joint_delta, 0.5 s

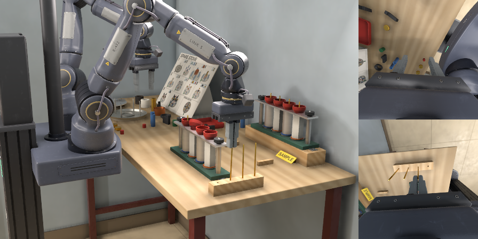R joints 6 22 -43 89 0 60 45, 378 -512 148, 0 0 -100, -100 0 0, 2. L joints -34 12 -2 115 -18 65 -33, 332 87 207, 0 0 -100, -96 -27 0, 57. Torso joints 506. Base. Camera -265 -1573 549, 40 88 -26, 91 -41 0

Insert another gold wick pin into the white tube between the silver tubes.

R395412492447423643587498 B500500500
